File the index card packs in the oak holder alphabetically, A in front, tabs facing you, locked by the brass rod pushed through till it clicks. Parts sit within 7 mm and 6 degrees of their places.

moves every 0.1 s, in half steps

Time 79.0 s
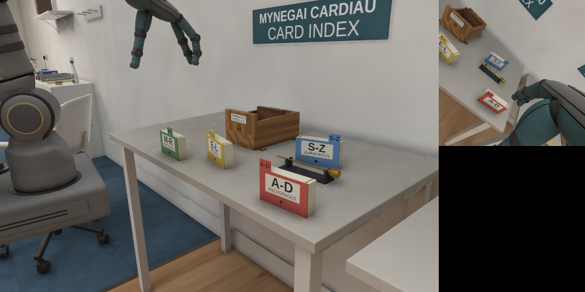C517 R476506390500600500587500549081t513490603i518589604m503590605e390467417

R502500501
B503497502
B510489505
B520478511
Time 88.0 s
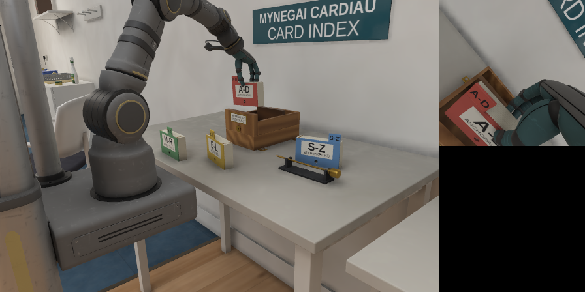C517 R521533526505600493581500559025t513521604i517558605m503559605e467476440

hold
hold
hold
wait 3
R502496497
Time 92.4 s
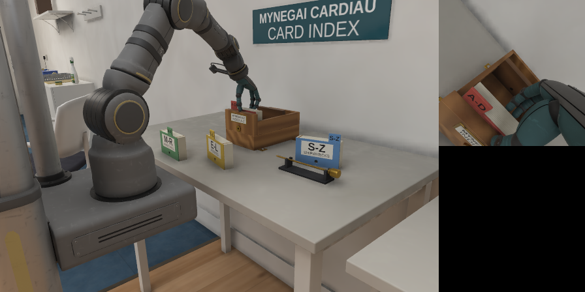C517 R519554525492599492579511560038t512514604i518564605m503564605e473480443

R497438494t500496500
R490418481501502498500t500501500
R474426453502506497500
R457448422503512495500
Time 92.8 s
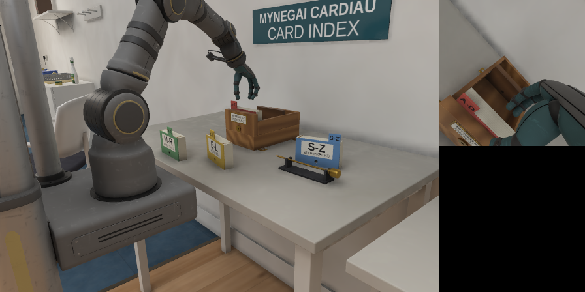C517 R518544523493599493580510560043t513511604i518566605m503566605e469476439

R443476395503516495500
R434494383504518493500t500501500
R432504377504520493500
R431512376504520493500
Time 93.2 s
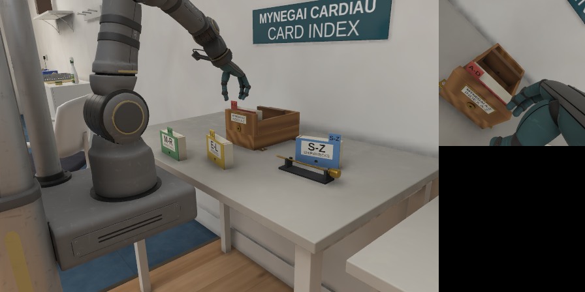C517 R507541504497600497586505551042t513512604i518566605m503566605e456468426

R432522377505520496500
R436534384505518496500
R446554402504516498500
R460572426502512497500
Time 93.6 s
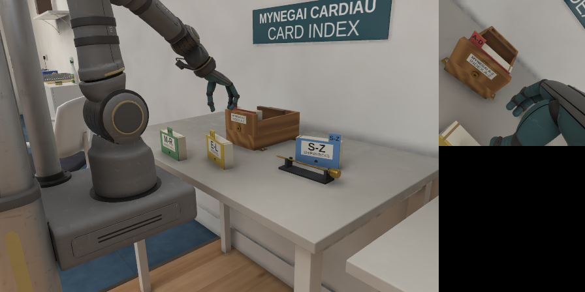C517 R498547487499600500590501543042t513512604i518566605m503566605e441466413

R476572454
R489560475
R494538490
hold
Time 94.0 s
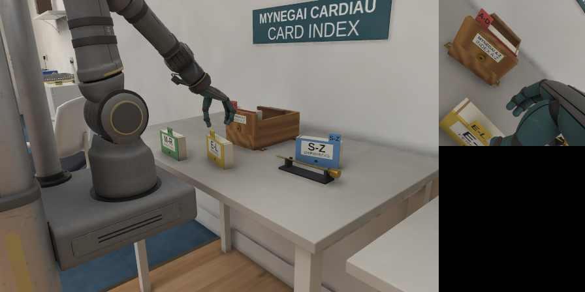C517 R495556483500600500591500541042t513512604i518566605m503566605e439467412

hold
hold
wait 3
R503500502
hold
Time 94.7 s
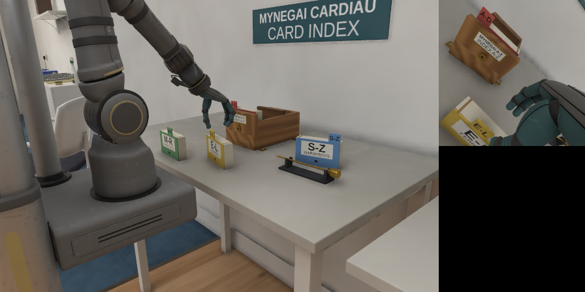C517 R495556483500600500591500541042t513512604i518566605m503566605e439467413

hold
hold
hold
R500512500
R500524500
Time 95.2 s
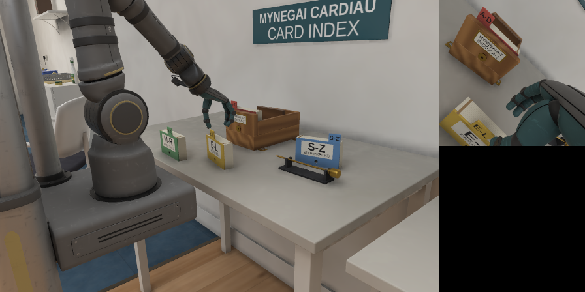C517 R495556483500600500591500541042t513512604i518566605m503566605e439467413

R500542500
R500554500
R500554500
R501546498
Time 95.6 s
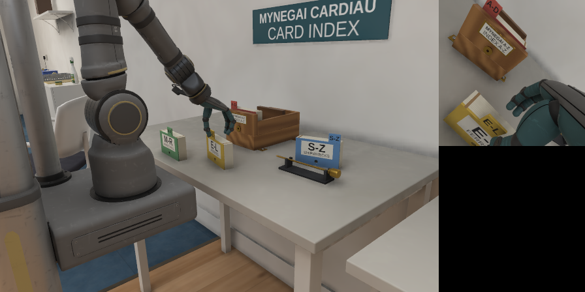C517 R495562483500600500591500541042t513512604i518566605m503566605e444466417

R500528500
hold
R500506500
Rt500503500i500498500m501498500
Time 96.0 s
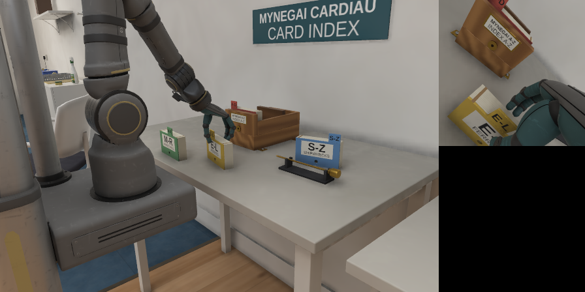C517 R495567483500600500591500541042t513512604i518566605m503566605e446467419

Rt500505500i500495500m501496500
hold
Rt500504500i500496500m500496500
Rt500504500i500496500m500496500
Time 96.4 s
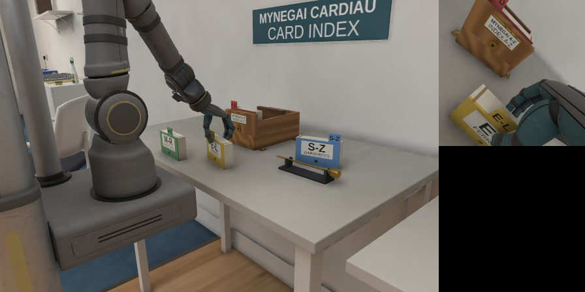C517 R495567483500600500591500541033t513516604i518561605m504562605e446467419

Ri500496500
Rt500503500i500496500m500496500
Rt500503500i500501500m500496500
Rt500499500
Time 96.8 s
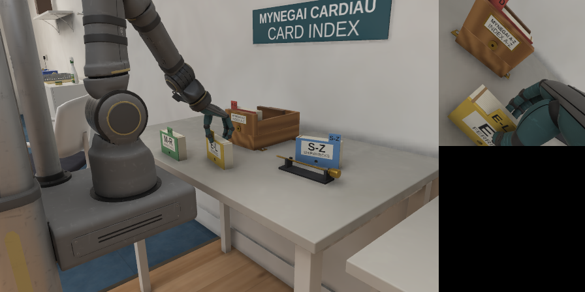C517 R495567483500600500591500541028t513518604i518559605m504559605e446467419

Rt500504499i500497499m500501500
Rt501509498i500493499m500499499
Rt501514497i500490498m500497499
hold
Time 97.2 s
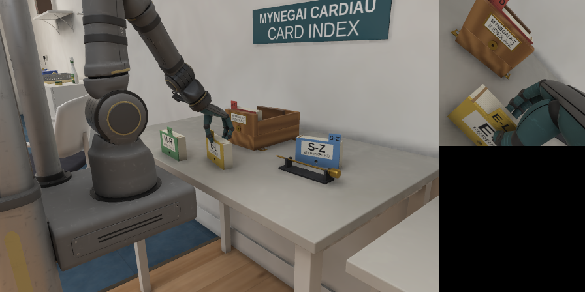C517 R495567483500600500591500541026t513519604i518558605m504559605e446467419

Rm500496499
Rm500496499
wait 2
R503484499
R503464499
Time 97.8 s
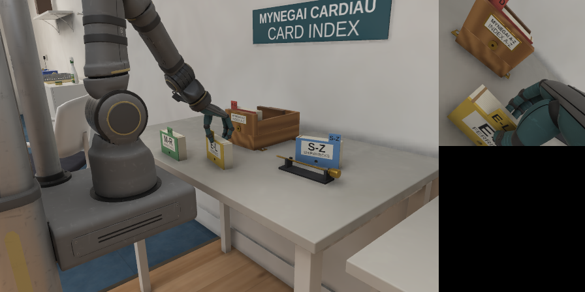C517 R495567483500600500591500541025t513520604i518558605m504558605e446467419

R503430499
R502402501
R504376505
R506364513
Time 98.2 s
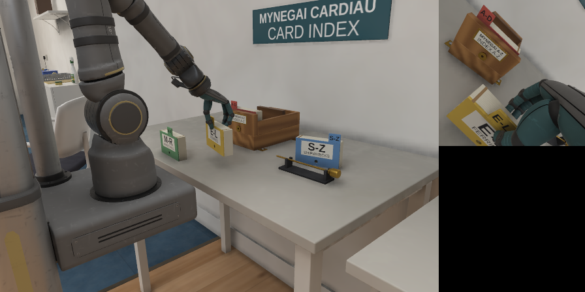C517 R495557483500600500591500541025t513520604i518558605m504558605e438467412

R516362528502496501500
R529370545502494504500
R546388568503490502500
R561410586505488503500
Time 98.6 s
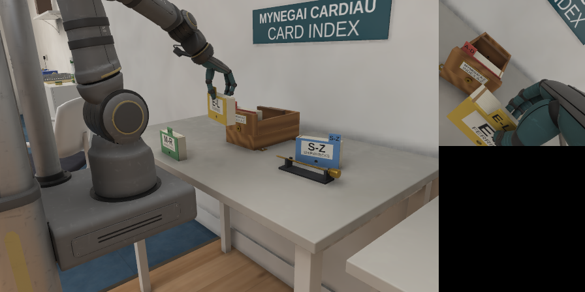C517 R499534489499600501590500543025t513520604i518558605m504558605e438467410

R570438603505486503500
R578460612505484503500
R582480617505484503500
R583492620506484501500
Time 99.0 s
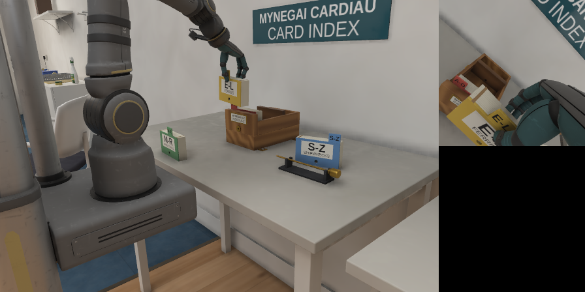C517 R508526504497600503587501549025t513520604i518558605m504558605e451467422

R583498620508484502500
R580502618508484502500
R571516604508486502500
R557530584506490501500
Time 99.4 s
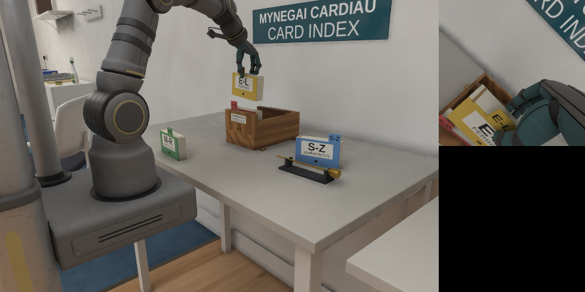C517 R522526524495600505582501557025t513520604i518558605m504558605e466474436

R538542554504494500500
R519542527
R508532509503498499500
hold
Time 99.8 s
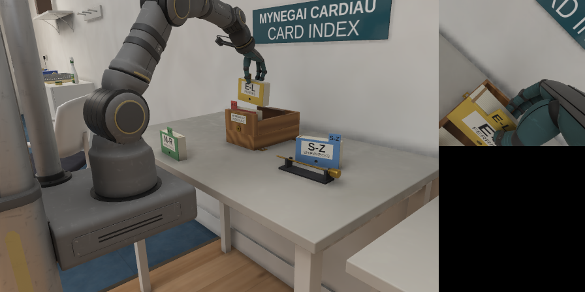C517 R526533531494600507580501560025t513520604i518558605m504558605e471479442

hold
hold
hold
hold
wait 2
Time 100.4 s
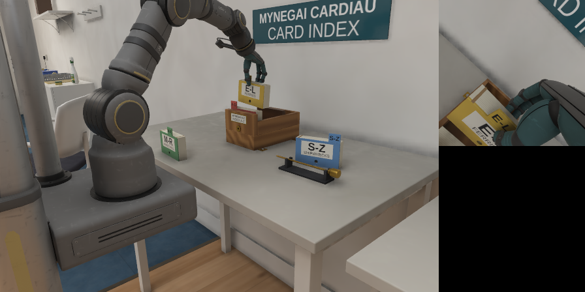C517 R526534531495600507580500560025t513520604i518558605m504558605e471479442

R499498497
hold
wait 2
R501502498
R498510499499500497500
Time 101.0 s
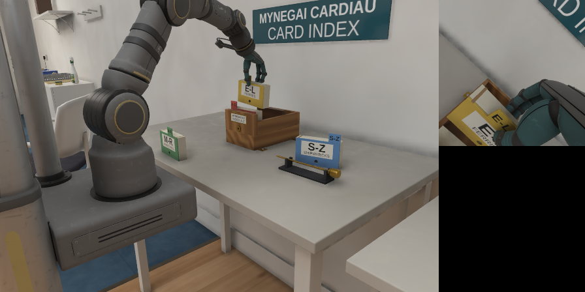C517 R526534531495600507580500560025t513520604i518558605m504558605e471478442

R499524497
R498534499
R499540497
R499542497
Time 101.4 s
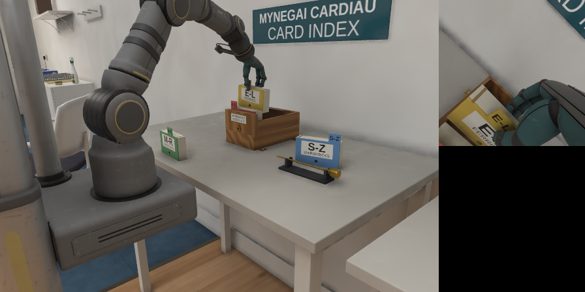C517 R526538531496600507580499560025t513520604i518558605m504558605e471479442

R500536493
R503526490
R503522490
R501522494498500499500
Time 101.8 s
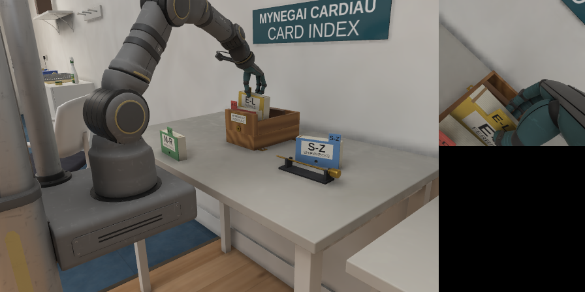C517 R526544530496600507580499560025t513520604i518558605m504558605e471479442

R497528501493500496500
R494534506491500492500
R492538507489500491500
R492536507490500494500
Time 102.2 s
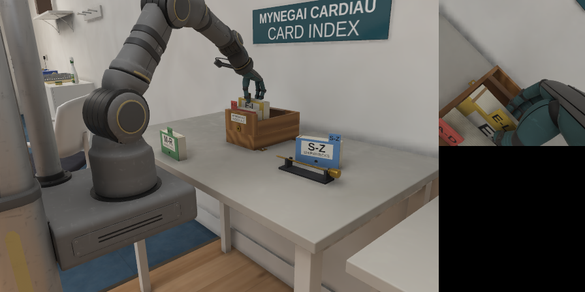C517 R526548530498600504580499560025t513520604i518558605m504558605e471480445

R495528504485500505500
R499520502480500518500
R503512502476500530500
R503510502473500535500
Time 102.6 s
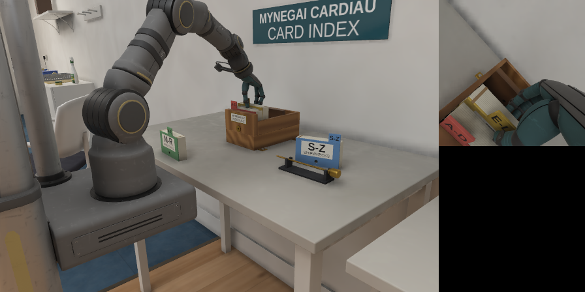C517 R525553531493600494580509559025t513520604i518558605m504558605e473484449

R504510500473500538500
R503508499474500536500
R501506498481500528500
hold
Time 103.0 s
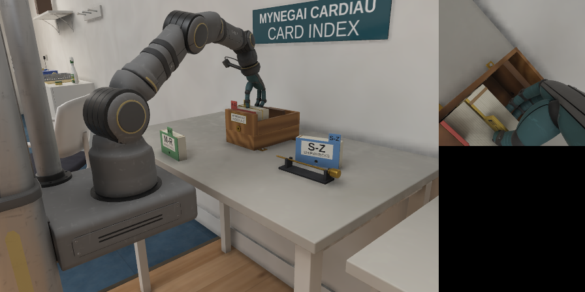C517 R525554531475595480576532557027t513519604i518559605m504559605e480494455

hold
hold
Rt501512497i499490498m500494498
hold
Rt501509499i499492499m500495499
